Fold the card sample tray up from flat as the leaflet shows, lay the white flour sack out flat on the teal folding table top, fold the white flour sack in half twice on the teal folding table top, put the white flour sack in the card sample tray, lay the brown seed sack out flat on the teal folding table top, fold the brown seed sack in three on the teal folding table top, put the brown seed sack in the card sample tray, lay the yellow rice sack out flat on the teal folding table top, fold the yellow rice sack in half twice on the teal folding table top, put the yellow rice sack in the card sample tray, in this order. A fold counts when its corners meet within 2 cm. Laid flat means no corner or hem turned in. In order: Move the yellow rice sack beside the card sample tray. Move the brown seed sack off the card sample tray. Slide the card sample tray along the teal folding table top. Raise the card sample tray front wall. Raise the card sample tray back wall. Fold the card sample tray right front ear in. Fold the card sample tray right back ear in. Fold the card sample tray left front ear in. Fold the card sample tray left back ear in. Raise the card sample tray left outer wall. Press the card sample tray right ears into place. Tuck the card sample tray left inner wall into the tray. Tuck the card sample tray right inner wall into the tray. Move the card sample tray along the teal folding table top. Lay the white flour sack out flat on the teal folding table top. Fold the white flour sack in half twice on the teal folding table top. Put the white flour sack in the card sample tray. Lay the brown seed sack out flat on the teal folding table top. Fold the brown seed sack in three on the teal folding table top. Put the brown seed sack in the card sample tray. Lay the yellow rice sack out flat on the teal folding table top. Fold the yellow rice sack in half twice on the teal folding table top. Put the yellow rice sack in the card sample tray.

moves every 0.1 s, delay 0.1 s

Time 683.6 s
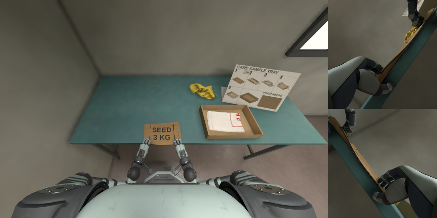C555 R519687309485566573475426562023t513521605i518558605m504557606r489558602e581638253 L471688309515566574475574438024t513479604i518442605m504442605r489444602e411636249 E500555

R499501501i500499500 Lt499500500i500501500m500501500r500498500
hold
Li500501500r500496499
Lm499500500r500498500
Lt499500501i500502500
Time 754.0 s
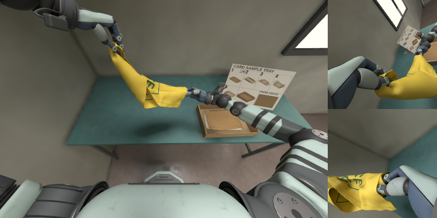C555 R523598343407478471465536586000t512536605i519542606m503538604r489538602e612585277 L461545336527596508443522421000t513468605i519457606m503457606r489461602e398518254 E500555

R518475488514510474500 L495533503490472484500e482524509
R513473490511506475500t508544469 L496538503491477486500e485521506
R509472492508501476500 L499543503493484488500
R504470494504497477500i495471482 L501548504495491489500
R500469496501494477500 L502553505496495490500
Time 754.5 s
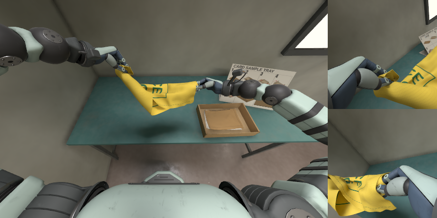C555 R531584339406527482489527596000t512537605i519543606m503538604r489538602e619569265 L460566339548587508486517402000t512468605i519457606m503457606r489461602e388531258 E500555

R495467497500493477500 L502556505496496490500
R491465498499494478500 L502557504497496490500
R490463497499494478500 L503558503497496490500
R489463496500493477500 L504558502497497490500
R488464496500493477500 L504558503497497490500
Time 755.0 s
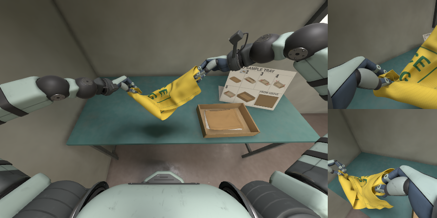C555 R529566337427562471489532594000t512538605i519543606m503538604r489538602e610549275 L463597341563577507496512401000t512468605i519457606m503457606r489461602e382546264 E500555

R488467497499494480500 L503553503497496491500
R493479498500497488500 L501533501499497494500
R498492498500499495500 L501511500
hold
hold
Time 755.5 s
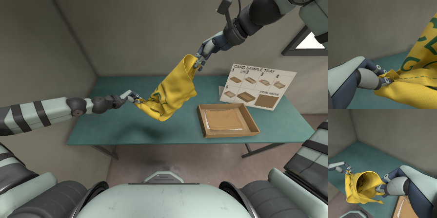C555 R525555336446577466491534593000t513539605i519543606m503538604r489538602e594529279 L465615342571570508502509400000t512468605i519457606m503457606r489461602e383557270 E500555

hold
hold
R499501499 L499499500
R499501499
hold
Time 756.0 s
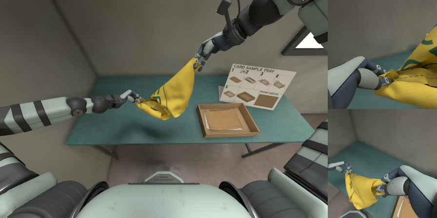C555 R525556336446577466490534593000t513539605i519543606m503538604r489538602e593529280 L464615343571570508502509400000t512468605i519457606m503457606r489461602e382557270 E500555

hold
L501499499
hold
L500499499
R499497499501500499500e497495498 L498500498499500499500t506463477i497522488m502509494r500496501
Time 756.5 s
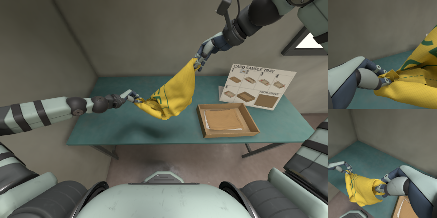C555 R525556336446577466490534593000t513539605i519543606m503538604r489538602e593529280 L464615343571570508502509400000t512468605i519457606m503457606r489461602e382556270 E500555

R499495498501501498500e494490496 L495501497498500497500t502488494i499500498m501492499r499486502
R498493497501501497500e492489496 L493502497498500496500t500516499i500478500m500477500r499474502
R497493498501501497500e491489497 L492502497498501496500t500525500i499474500m498480500r500474499
R498493499501501497500e490489497 L493502497498501495500t500529500i499475498m499482499r501482498
R498493499501502497500e490490496 L493502497498500495500t500515500i499489499m500491500r501491498
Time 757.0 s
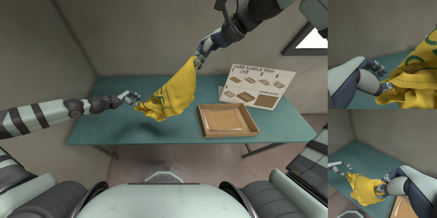C555 R524553336449580468493533594000t513539605i519544606m503538604r489538602e590525278 L462616342575566505501506400036t512483605i518435606m503436606r488435603e381559268 E500555

R499493499501502497500e490490496 L494502497498500496500t500505500
R499492498501501497500e490490496 L494501497498500496500i500501500m500499500
R498492498501501497500e490490496 L494502496498500496500t500499500
R497493499501501497500e489490497 L495502495498500496500
R495490501503503496500e485488495 L496502491498500491500
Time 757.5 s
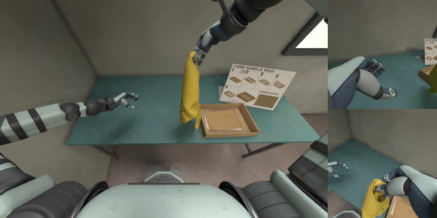C555 R523550336452583471497532595000t513539604i519544606m503538604r489538602e585519275 L458617340580560502502502400050t512492605i517430605m503430605r489429602e378562264 E500555

R492487503506505494500e480485493 L498504486499500484500
R488484504508507492500 L501505479500500478500
R485482505509508491500 L503505475500500475500
R485485506509505491500 L504504478500499478500
R488489507508500491500 L506503483500497482500
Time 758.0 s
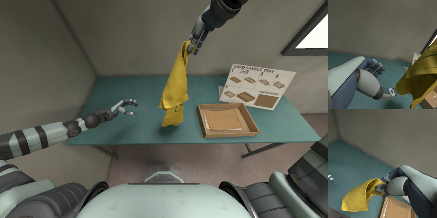C555 R517542340462591487511519598000t513539604i519543606m503538604r489538602e574511271 L459619331596529502502500400050t512492605i517430605m503430605r489429602e376571259 E500555

R493496507505494492500 L508502489500494487500
R496501505503488492500 L510501495500492492500
R497504503503486491500 L511500498501491495500
R496504502503486491500 L511500498501491496500
R497502501502490494500 L507500497500494497500
